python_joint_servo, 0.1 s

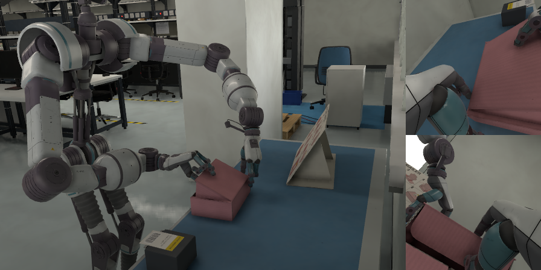R joints 43 36 -88 117 -55 -79 97, 545 0 118, 75 5 -66, 65 5 76, 18, tips 22 32 153, 22 87 154, 9 54 88. L joints 88 45 -108 91 91 -34 -6, 654 147 71, -20 2 -98, -61 78 14, 53, tips 21 -8 153, 21 -108 155, 8 -54 93. Torso joints 547. Base. Camera 1155 -1194 714, -44 85 -30, 90 44 -6
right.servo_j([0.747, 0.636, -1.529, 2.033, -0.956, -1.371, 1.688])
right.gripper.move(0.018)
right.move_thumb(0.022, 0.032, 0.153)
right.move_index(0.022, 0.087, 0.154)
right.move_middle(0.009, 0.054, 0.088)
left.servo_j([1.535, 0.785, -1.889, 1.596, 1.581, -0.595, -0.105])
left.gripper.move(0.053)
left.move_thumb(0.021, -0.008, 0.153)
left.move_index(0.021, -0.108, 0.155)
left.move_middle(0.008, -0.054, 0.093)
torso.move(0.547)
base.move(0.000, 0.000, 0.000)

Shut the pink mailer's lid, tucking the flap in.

right.servo_j([0.747, 0.640, -1.506, 2.056, -0.872, -1.360, 1.644])
right.gripper.move(0.003)
right.move_thumb(0.022, 0.035, 0.152)
right.move_index(0.022, 0.083, 0.154)
left.servo_j([1.534, 0.784, -1.889, 1.594, 1.582, -0.596, -0.106])
left.move_index(0.021, -0.109, 0.155)
